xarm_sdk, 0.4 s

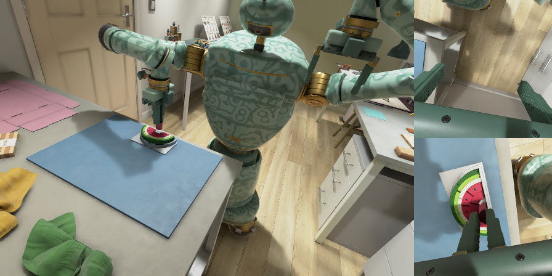R 419 -246 846, 0 0 -100, -100 8 0, 11. L 344 226 1077, 0 0 -100, 0 100 0, 110. Base. Camera 977 78 1218, -81 -21 -55, -34 93 15
right.set_servo_cartesian([419.2, -245.8, 846.0, -179.7, 0.1, -94.9])
right.set_gripper_position(88)
left.set_servo_cartesian([344.0, 226.4, 1076.7, -180.0, -0.1, -179.9])
left.set_gripper_position(850)
base.move(0.0, 0.0, 0.0)

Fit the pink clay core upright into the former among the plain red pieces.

right.set_servo_cartesian([419.3, -245.3, 836.3, -179.8, 0.1, -94.8])
right.set_gripper_position(73)
left.set_servo_cartesian([344.1, 226.6, 1076.7, -180.0, -0.1, -179.9])
base.move(0.0, 0.1, 0.0)
